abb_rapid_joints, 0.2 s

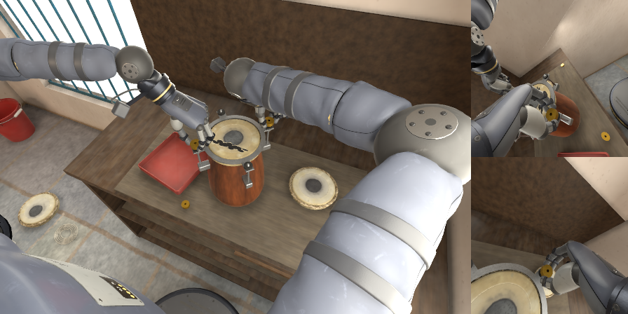R joints 105 18 -110 91 67 -79 99, 613 -64 297, 0 0 -100, 93 -38 0, 19, tips 16 29 125, 23 64 126, 6 63 125, -10 40 62, -21 40 55. L joints 100 46 -102 110 110 -49 -25, 466 79 298, 0 1 -100, -13 99 1, 19, tips 14 -28 124, 24 -62 126, 6 -63 125, -10 -40 61, -21 -39 56. Torso joints 750. Base. Camera 143 -209 789, 53 29 -80, 43 -90 -4
T_ROB_R: MoveAbsJ [104.9,18.1,-109.8,90.7,66.5,-78.6,99.2], vmax, fine, tool0;
T_ROB_R: g_MoveTo 19.0;
T_ROB_R: Set_thumb [15.6,29.3,124.7];
T_ROB_R: Set_index [23.5,64.1,126.0];
T_ROB_R: Set_middle [5.6,62.5,124.7];
T_ROB_R: Set_ring [-9.7,40.2,61.5];
T_ROB_R: Set_little [-20.7,39.8,55.4];
T_ROB_L: MoveAbsJ [100.0,46.0,-101.9,110.3,109.6,-49.1,-25.3], vmax, fine, tool0;
T_ROB_L: g_MoveTo 19.5;
T_ROB_L: Set_thumb [14.1,-28.2,124.1];
T_ROB_L: Set_index [24.4,-62.2,126.1];
T_ROB_L: Set_middle [6.3,-63.2,125.5];
T_ROB_L: Set_ring [-9.6,-40.0,61.4];
T_ROB_L: Set_little [-20.5,-39.0,55.5];
Set_torso [750.2];
Set_base [0.0,0.0,0.0];

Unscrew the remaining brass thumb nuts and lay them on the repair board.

T_ROB_R: MoveAbsJ [104.6,23.8,-109.0,94.6,64.6,-67.8,83.1], vmax, fine, tool0;
T_ROB_R: g_MoveTo 4.3;
T_ROB_R: Set_thumb [16.8,48.0,118.9];
T_ROB_R: Set_index [22.5,53.1,122.0];
T_ROB_R: Set_middle [5.9,56.4,122.2];
T_ROB_R: Set_ring [-9.7,40.2,58.6];
T_ROB_R: Set_little [-20.7,39.8,53.4];
T_ROB_L: MoveAbsJ [106.5,46.8,-109.2,117.7,92.2,-42.3,7.0], vmax, fine, tool0;
T_ROB_L: g_MoveTo 4.8;
T_ROB_L: Set_thumb [17.0,-45.2,119.4];
T_ROB_L: Set_index [22.3,-51.6,122.9];
T_ROB_L: Set_middle [5.9,-54.9,122.3];
T_ROB_L: Set_ring [-9.6,-40.0,59.3];
T_ROB_L: Set_little [-20.5,-39.0,53.8];
